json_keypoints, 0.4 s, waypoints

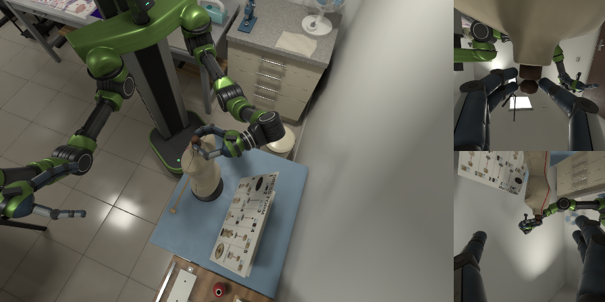R 554 -487 1328, 23 85 -47, -97 22 -9, 126, tips 0 -73 146, 12 72 147, -12 71 147. L 607 -133 1270, -75 -63 -21, 65 -76 0, 29, tips 0 22 144, 12 -25 147, -12 -23 147. Base. Camera 928 -276 1921, -33 27 -91, 62 79 1
{"right": {"points": [525.9, -588.8, 1384.2, 624.9, -502.5, 1334.3, 482.8, -470.7, 1321.4], "thumb": [0.0, -72.9, 145.6], "index": [11.5, 72.4, 146.6], "middle": [-11.5, 71.5, 146.7]}, "left": {"points": [696.6, -57.2, 1295.3, 623.0, -151.8, 1270.0, 591.3, -114.3, 1270.0], "thumb": [0.0, 22.1, 143.9], "index": [11.5, -24.7, 147.3], "middle": [-11.5, -23.5, 146.8]}, "base": [0.0, 0.0, 0.000]}

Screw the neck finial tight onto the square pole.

{"right": {"points": [526.1, -588.1, 1384.5, 625.1, -501.8, 1334.6, 483.1, -470.0, 1321.7], "index": [11.5, 73.2, 146.6], "middle": [-11.5, 71.8, 146.6]}, "left": {"points": [664.5, -31.1, 1295.8, 617.6, -139.9, 1270.8, 589.3, -122.6, 1270.7], "thumb": [0.0, 17.1, 144.8], "index": [11.5, -16.2, 146.3], "middle": [-11.5, -15.8, 146.8]}}
